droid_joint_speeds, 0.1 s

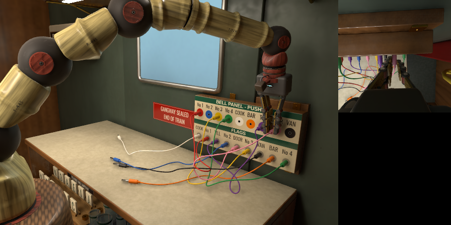R joints 11 39 12 53 6 68 -32, 818 -126 226, 17 7 -98, 33 -94 -1, 14. Torso joints 190. Base. Camera 156 -710 486, 43 87 -25, 90 -44 1

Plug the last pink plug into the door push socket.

[-0.02, 0.06, -0.03, -0.07, -0.01, 0.04, 0.03, 1.00, 0.000, 0.000, 0.000, 0.00]
